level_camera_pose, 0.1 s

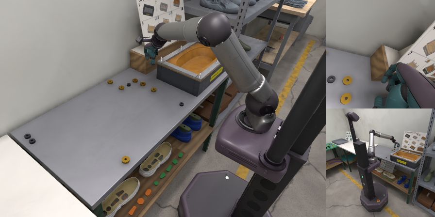R -35 570 1054, 0 100 0, -41 0 91, 19, tips 17 23 107, 17 70 108, 7 43 74, -10 41 66, -22 39 59. Base. Camera 1509, 4 64 77, 100 -7 0
R491642514500600500459500591019t500500500i500500500m500500500r500500500l500500500 B500500500

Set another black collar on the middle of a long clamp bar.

R478649507500600500459500591019r500500499
